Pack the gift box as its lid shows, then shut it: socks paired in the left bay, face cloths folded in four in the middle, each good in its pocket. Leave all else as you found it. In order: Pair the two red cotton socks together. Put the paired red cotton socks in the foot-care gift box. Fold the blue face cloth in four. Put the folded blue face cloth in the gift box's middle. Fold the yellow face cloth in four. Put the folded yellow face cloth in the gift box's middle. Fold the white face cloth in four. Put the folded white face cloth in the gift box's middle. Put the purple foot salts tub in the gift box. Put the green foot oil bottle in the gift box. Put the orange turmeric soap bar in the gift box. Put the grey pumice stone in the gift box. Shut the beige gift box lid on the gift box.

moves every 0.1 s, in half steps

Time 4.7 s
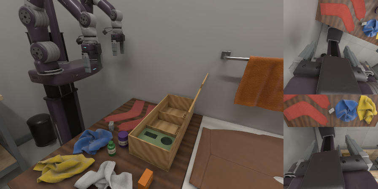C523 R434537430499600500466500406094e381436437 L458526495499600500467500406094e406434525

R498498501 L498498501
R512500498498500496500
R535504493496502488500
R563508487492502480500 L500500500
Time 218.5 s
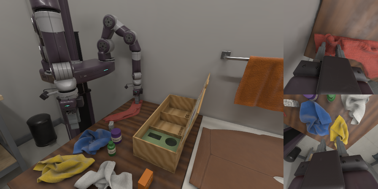C523 R427581370500600500526500403036e417456383 L487625504500600500481500402036e478498506

L500500509500500500505
L502502508
L501502506
L500500504
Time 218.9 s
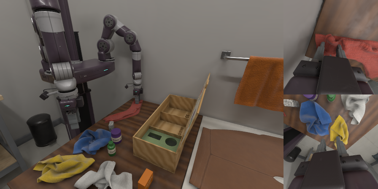C523 R427581370500600500526500403036e417456383 L487625505500600500481500402041e479498507

L500500504
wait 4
L498502501
hold
L499504503
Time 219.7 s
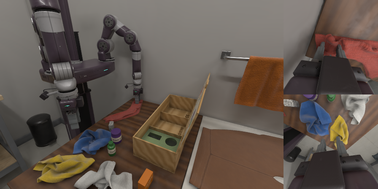C523 R427581370500600500526500403036e417456383 L488625506500600500481500402041e478498507

hold
hold
hold
L499502503500500500494
L500502500
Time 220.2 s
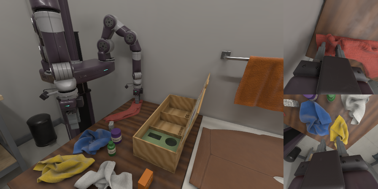C523 R427581370500600501526500403036e417456383 L487625506500600499481499402035e479498507

L499504498500500500494
L498504496
L497502495502500499495
L497504495
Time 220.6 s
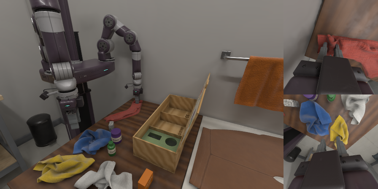C523 R427581370500600500526500403036e417456383 L487625505500600500481500402026e478498506

L497504495500500500495
L497502495
L498504496500500500496
L497504495
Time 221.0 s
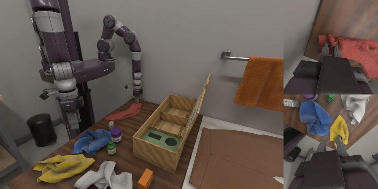C523 R427581370500600500526500403036e417456383 L487625504500600500481500402018e478498505

L497504495500500500494
L497504495
L497502495500500500495
L497504495
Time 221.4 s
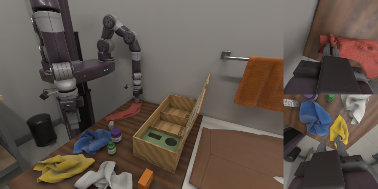C523 R427581370500600500526500403036e417456383 L487625503500600500481501402010e478498504

L497504495498500501495
L497504495498500501495
hold
L499502498
hold
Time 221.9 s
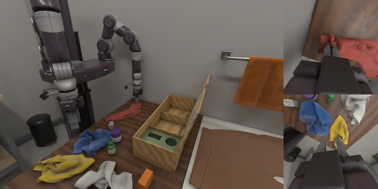C523 R427581370500600500526500403036e417456383 L487625502500600500481500402008e479498503

hold
L498504501
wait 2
L495488496501502502500
L491472491504504503500
L488452486505506504500
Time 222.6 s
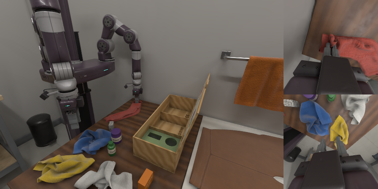C523 R427581370500600500526500403036e417456383 L486623501499600501480501402008e478496502

R498498501 L482440482505508504500
L476438476506512508500
L473442471510516511500
L472450467511518512500
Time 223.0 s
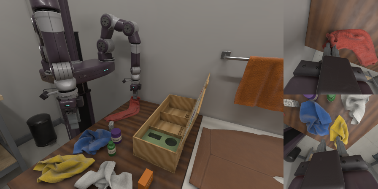C523 R427581370500600500526500403036e417456384 L482610496495600507471505404008e480483494

L468456465511520512500
L465462464513520511500
L464466462513520511500
L464472462515522510500
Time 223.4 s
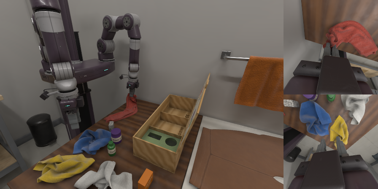C523 R427581370500600500526500403036e417456384 L476602488489598517458511410008e482475479

L464476462515522510500
L464480462514522509500
L465486464513522507500
L465490464513524507500
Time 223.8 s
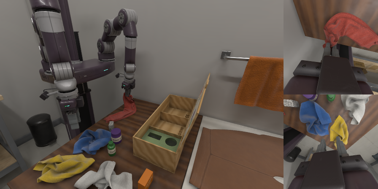C523 R427581370500600500526500403036e417456384 L470597480487595529443517419008e477473463

L463490463513524507500
L464492462511522503500
L463496460509524500500
L463500460507524496500
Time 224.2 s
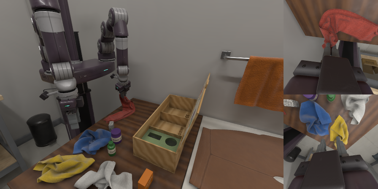C523 R427581370500600500526500403036e417456384 L463596471491592539430522432008e465473453

L463502460506524495500
L465506460506526495500
L465512460506526495500
L464516458505524493500
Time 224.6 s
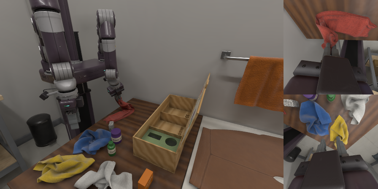C523 R427581370500600500526500403036e417456384 L455597462503589545420529447008e451476445

L464520458503524492500
L465526460500524491500
L464532462497526490500
L468538465494524489500
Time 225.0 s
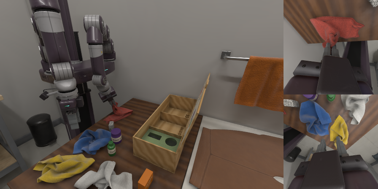C523 R427581370500600501526500403036e417456384 L448603453517588544414535463008e437483440

L469544467492520489500
L473552471487516489500
L478556475485514490500
L484548483489512492500
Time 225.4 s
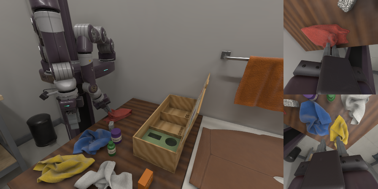C523 R427581370500600501526500403036e417456384 L443613447530589535413541471008e425493437

L491534491493508495500
L496516497
hold
L498498501
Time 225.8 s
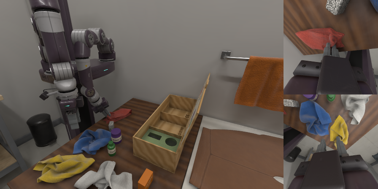C523 R427581370500600501526500403036e417456384 L442618445533589531413542473008e423498437

hold
hold
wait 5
L500500500497498499500
L500498500496494497500
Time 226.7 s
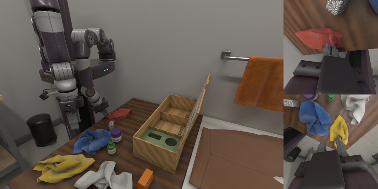C523 R427581370500600501526501403036e417456384 L442618445533589531414542471008e423498437

L501498497498492496500
L501498497498490496500
L501498497498488496500
L500498496498488496500
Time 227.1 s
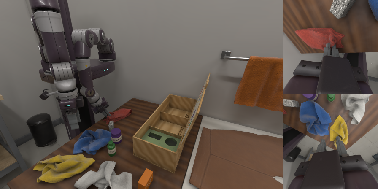C523 R427581370500600501526500403036e417456384 L442618444533589532417544465008e423498437

L500498496498490496500
L501498497
L501498502499498498500
hold
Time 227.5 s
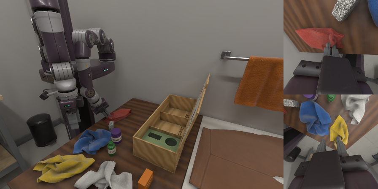C523 R427581370500600501526501403036e417456384 L442618443533588533420545461008e423498436

hold
hold
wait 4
L499498503500500500510
L499498503500498500519
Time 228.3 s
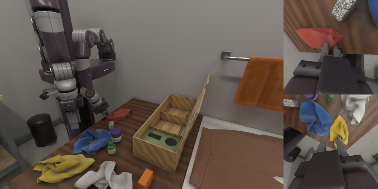C523 R427581370500600501526501403036e417456384 L442618443533588533420545461026e423498437

hold
L499496503501500502500
L497488499502498504500
L495478496501496506505
